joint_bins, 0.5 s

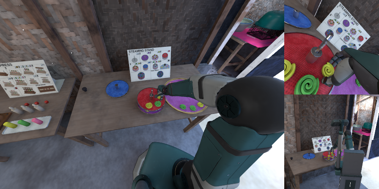R joints -30 15 126 2 0, 474 259 103, 0 0 -100, 86 51 0, 49, tips 15 12 125, 21 77 125, 4 75 125. Torso joints 565. Base. Head 24 53. Camera 8 204 708, 55 25 -80, 41 -91 0

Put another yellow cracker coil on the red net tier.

128 126 127 131 128 144 128 126 128 128 131 128 128 132 128 128 128 128 128 128 128
